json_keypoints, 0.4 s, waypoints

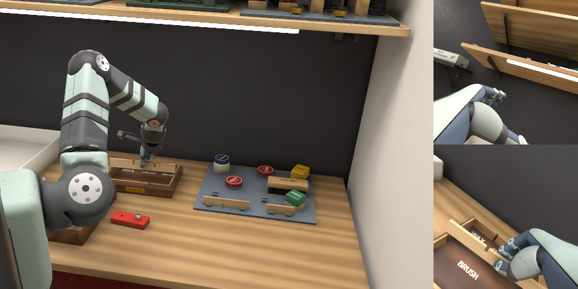R 501 -439 872, 17 26 -95, 84 -54 0, 1, tips 12 31 104, 20 44 105, 5 45 105, -9 36 47. L 541 140 1187, 17 -97 -14, -91 -10 -41, 81, tips 13 10 103, 18 -89 104, 3 -89 105, -11 -90 102. Base. Camera -624 -150 1496, 81 -40 -43, -42 -91 4
{"right": {"points": [480.1, -470.5, 985.9, 491.9, -433.8, 871.8, 509.2, -445.0, 871.9], "thumb": [12.3, 31.4, 103.9], "index": [19.9, 44.4, 105.5], "middle": [5.4, 44.9, 105.2], "ring": [-8.7, 36.1, 46.8]}, "left": {"points": [520.2, 256.9, 1204.0, 495.5, 134.9, 1166.4, 586.7, 145.2, 1207.7], "thumb": [12.6, 10.3, 103.3], "index": [17.8, -89.0, 104.3], "middle": [3.3, -89.5, 105.3], "ring": [-10.6, -90.1, 102.1]}, "base": [0.0, 0.0, 0.000]}

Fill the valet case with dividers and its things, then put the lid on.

{"right": {"points": [476.1, -463.8, 980.4, 491.4, -431.0, 865.5, 507.7, -442.5, 866.2], "thumb": [13.6, 41.8, 100.3], "index": [18.4, 39.4, 103.5], "middle": [4.5, 40.8, 102.9], "ring": [-8.6, 35.2, 47.6]}, "left": {"points": [520.9, 257.3, 1203.6, 496.2, 135.2, 1165.9, 587.4, 145.5, 1207.3]}, "base": [0.2, -0.1, 0.001]}
